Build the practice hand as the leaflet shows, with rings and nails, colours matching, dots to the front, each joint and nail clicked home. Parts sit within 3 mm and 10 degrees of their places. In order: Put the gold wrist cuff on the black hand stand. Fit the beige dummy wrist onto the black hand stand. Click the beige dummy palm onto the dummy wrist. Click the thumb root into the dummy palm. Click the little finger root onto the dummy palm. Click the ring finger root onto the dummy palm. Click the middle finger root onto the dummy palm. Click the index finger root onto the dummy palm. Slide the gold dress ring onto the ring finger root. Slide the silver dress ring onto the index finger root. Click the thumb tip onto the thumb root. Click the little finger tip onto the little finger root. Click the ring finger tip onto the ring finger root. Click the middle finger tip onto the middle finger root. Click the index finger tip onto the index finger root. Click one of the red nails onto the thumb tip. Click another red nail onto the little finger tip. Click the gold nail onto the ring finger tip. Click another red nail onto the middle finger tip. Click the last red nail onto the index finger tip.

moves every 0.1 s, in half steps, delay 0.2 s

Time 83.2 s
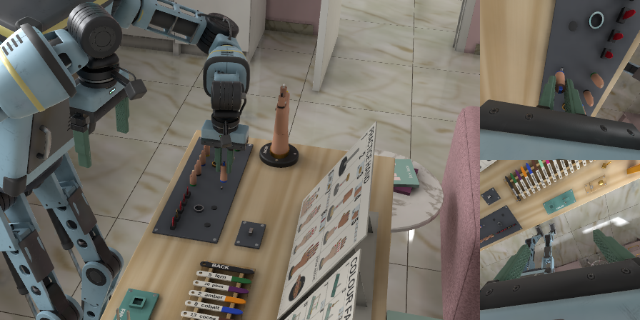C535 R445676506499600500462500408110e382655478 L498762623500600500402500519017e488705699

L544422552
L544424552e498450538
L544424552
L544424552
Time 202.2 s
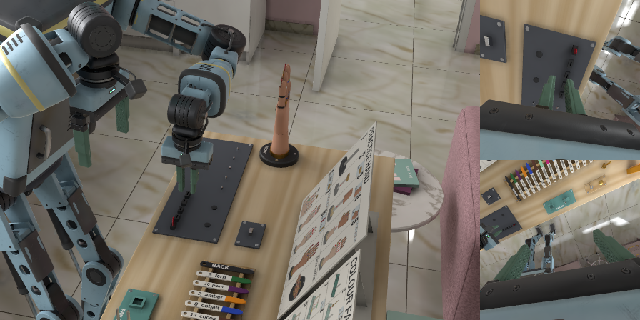C535 R445676506499600500462500408110e382654478 L473762586500600501402500520018e491703658

L486514483
hold
L500500500
hold
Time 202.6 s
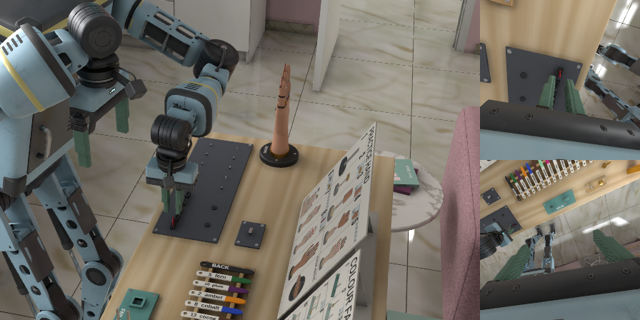C535 R445676506499600500462500408110e382654478 L467767579500600501402500520018e489706652

L500502500
L500516500
L500528500499498501500
L500528500
L501520501
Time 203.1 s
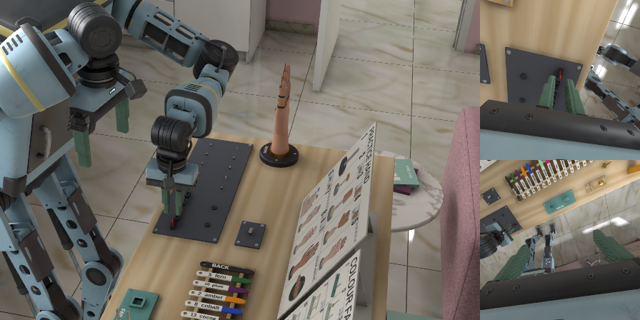C535 R445676506499600500462500408110e382654478 L467769579500600500402500520018e488708653

L500512500
hold
hold
L500498500500500500482
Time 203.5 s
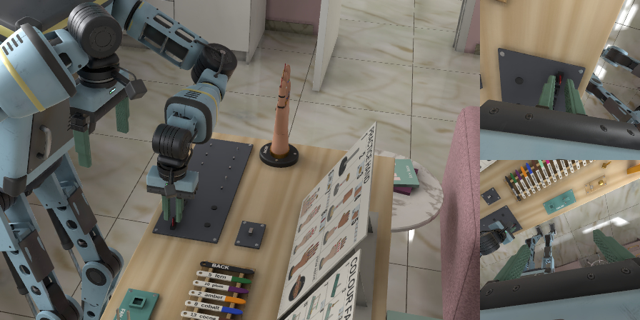C535 R445676506499600500462500408110e382654478 L468773579500600500402500519018e487709653

hold
hold
hold
hold
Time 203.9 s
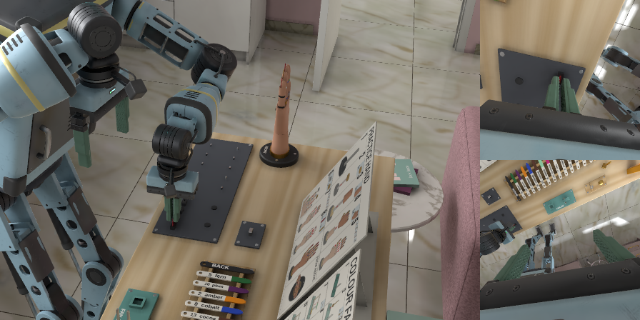C535 R445676506499600500462500408110e382654478 L468773579500600500402500519002e487709653

hold
L500486500
L503472503e510480502
L512458519
L528450537
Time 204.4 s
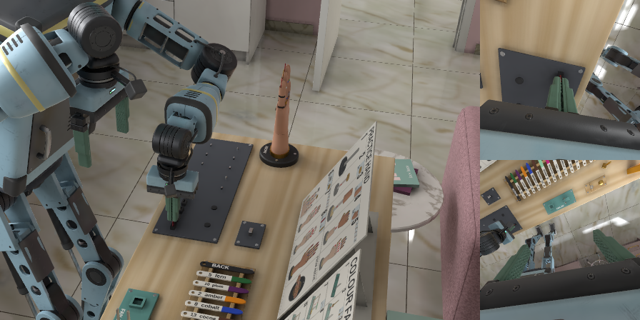C535 R445676506499600500462500408110e382654478 L468771579500600500402500519001e488707653

L542446557
L550446569
L554444573
L553444572
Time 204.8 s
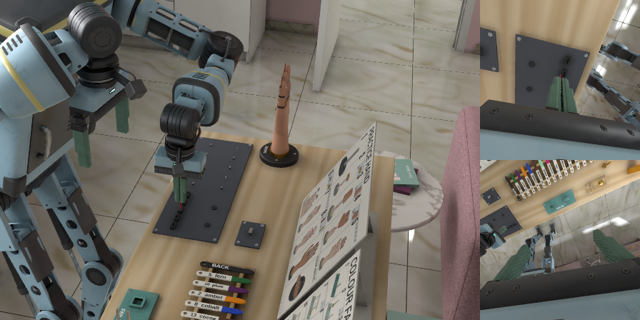C535 R445676506499600500462500408110e382654478 L474760589500600499402500519001e494700666

L553444572
L554444573e506456578
L554444573
L553444572
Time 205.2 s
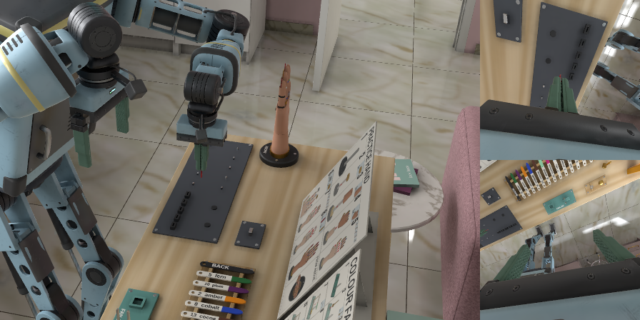C535 R445676506499600500462500408110e382655478 L486747605500600499402500519001e496692684

L553444572
L554444573
L553446572
L554444570
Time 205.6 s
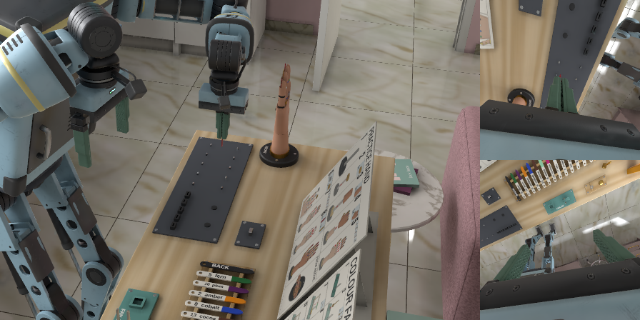C535 R445676506499600500462500408110e382654478 L498734621500600499402500519001e494684700

L554444570
L554442573e479466551
L553446572
L553446572
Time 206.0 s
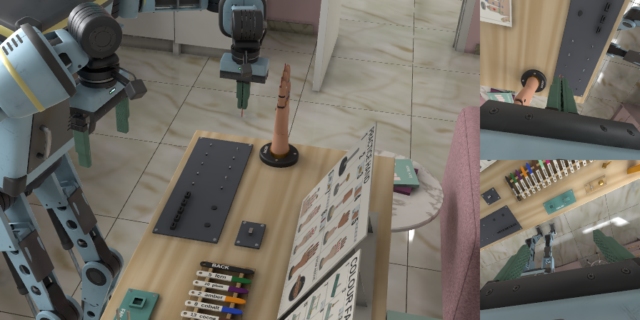C535 R445676506499600500462500408110e382655478 L510722637499600499402500519001e489677712

L554444573
L554442573
L554442573
L553448572
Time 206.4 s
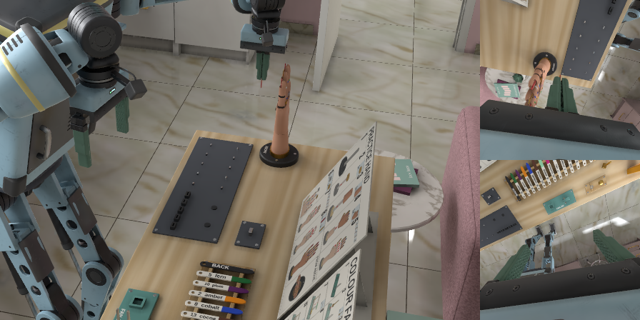C535 R445676506499600500462500408110e382655478 L521709653499600499402500519001e485673719

L547468563
L540492553e491490511
L528524534
L512546516
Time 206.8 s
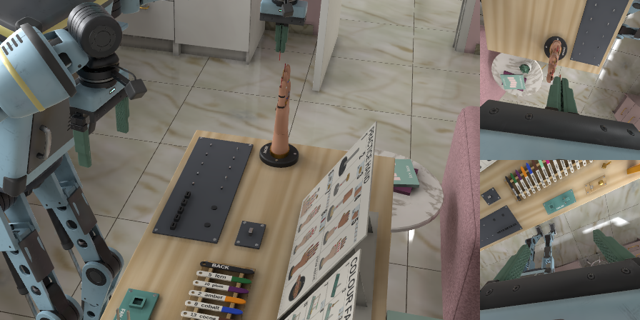C535 R445676506499600500462500408110e382654478 L532701668499600499402499519001e483670722

L503548503500500500500
L500532500
L500516500
hold
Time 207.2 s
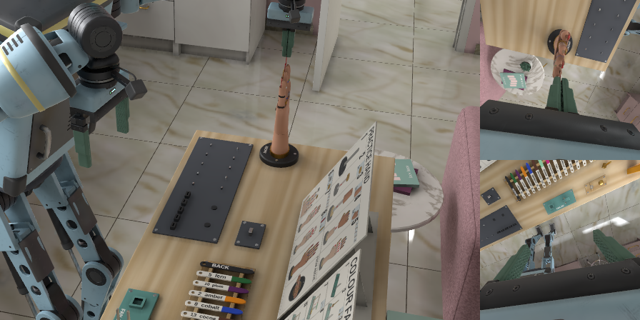C535 R445676506499600500462500408110e382654478 L535709671499600499402499519001e482673724

hold
L500504500
L501510499
L501512499
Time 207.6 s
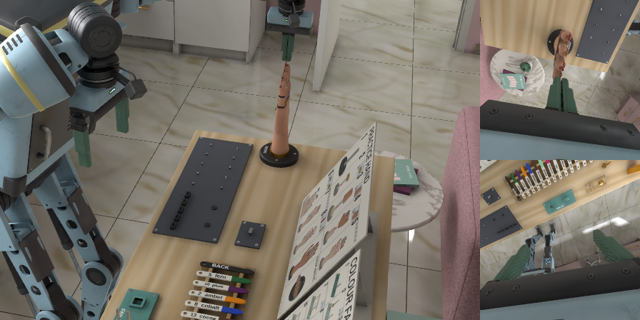C535 R445676506499600500462500408110e382654478 L535710671499600499402500519001e482673724

L500510500
L500506500
hold
hold
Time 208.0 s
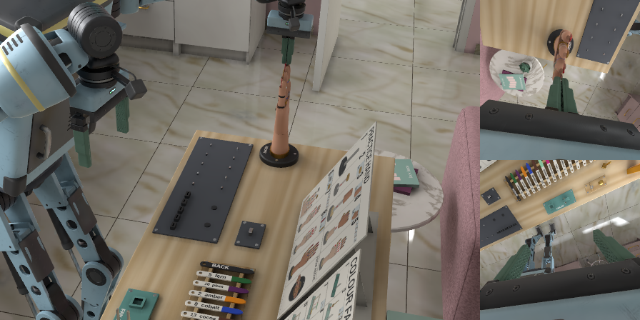C535 R445676506499600500462500408110e382654478 L535712671499600500402499519001e482674724

L500506500
L500514500
L500520500
L500524500
L500524500
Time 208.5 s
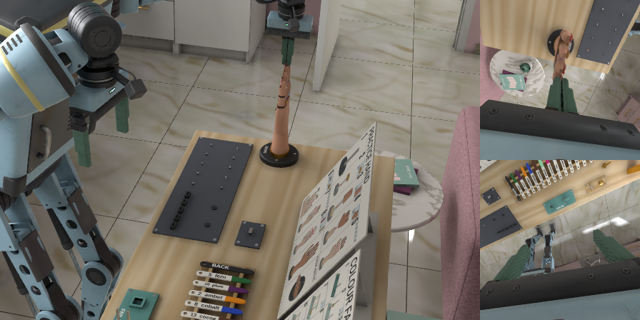C535 R445676506499600500462500408110e382654478 L535713671500600499402500519001e482674724

hold
L501524501501500501500
hold
L501520501
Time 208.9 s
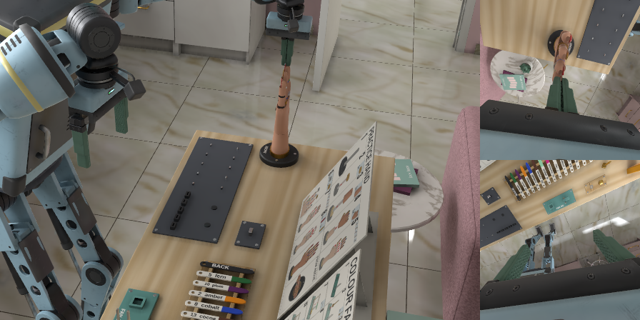C535 R445676506499600500462500408110e382654478 L535713671500600499402501519001e482674724

L501510501
L501500501
L501498501
hold
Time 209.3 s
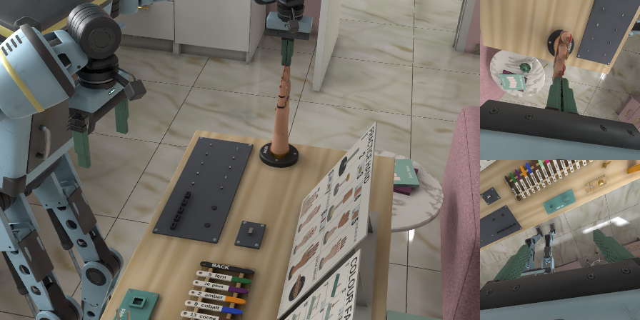C535 R445676506499600500462500408110e382655478 L535713671500600500402500519001e482674724

L500498503
hold
L501498501500500500517
hold
